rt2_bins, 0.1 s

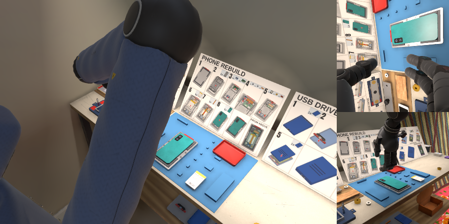R 647 129 165, 55 -15 -82, -82 12 -56, 59, tips 0 -44 177, 15 37 178, -15 37 178. Camera 146 -472 860, 51 55 -66, 72 -69 -1

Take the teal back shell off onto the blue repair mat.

0 129 124 125 140 134 110 179 128 138 126 128 122 127 128 122 127
